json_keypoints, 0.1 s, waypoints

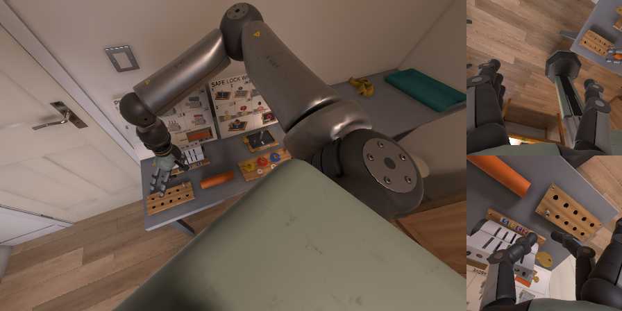R 473 -74 143, 1 0 -100, -31 95 0, 21, tips 0 -20 144, 23 102 129, 0 18 147, -23 102 129. L 454 323 430, 0 0 -100, 0 -100 0, 126, tips 0 76 145, 23 -74 147, 0 -74 147, -23 -74 147. Base. Head -41 56. Camera 108 -46 689, 42 -37 -83, -66 -75 0
{"right": {"points": [471.9, -74.7, 263.4, 479.4, -93.6, 143.4, 466.8, -55.1, 143.4], "thumb": [0.0, -20.0, 144.4], "index": [23.0, 102.2, 129.3], "middle": [0.0, 18.3, 146.8], "ring": [-23.0, 102.5, 129.2]}, "left": {"points": [453.8, 322.6, 549.8, 453.6, 249.6, 429.8, 453.5, 395.7, 429.8], "thumb": [0.0, 75.7, 144.9], "index": [23.0, -74.0, 146.6], "middle": [0.0, -74.0, 146.6], "ring": [-23.0, -74.0, 146.6]}, "base": [0.0, 0.0, 0.000], "head": [-0.722, 0.972]}

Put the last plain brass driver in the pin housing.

{"right": {"points": [463.0, -67.4, 200.9, 470.0, -86.3, 80.9, 457.5, -47.8, 80.9], "thumb": [0.0, -19.7, 144.4], "index": [23.0, 102.1, 129.1], "middle": [0.0, 18.2, 145.9], "ring": [-23.0, 102.4, 129.4]}, "left": {"points": [454.3, 322.1, 549.8, 454.2, 249.2, 429.7, 454.1, 395.3, 429.9]}, "base": [-0.1, -0.4, 0.000], "head": [-0.717, 0.967]}
